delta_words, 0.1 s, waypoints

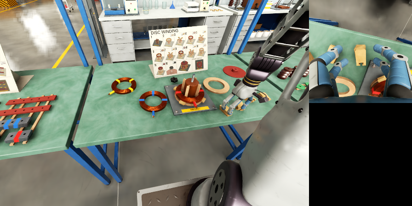R 390 466 419, 0 100 0, -91 0 -41, 71, tips 18 -49 147, 18 38 147, -18 40 147, -18 -40 147. Base. Camera 1374, 0 72 69, 100 0 0

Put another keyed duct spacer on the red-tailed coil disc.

R left 1 up 1 away 1 close 12t500510500i500495500m500495500r500505500 B500500500
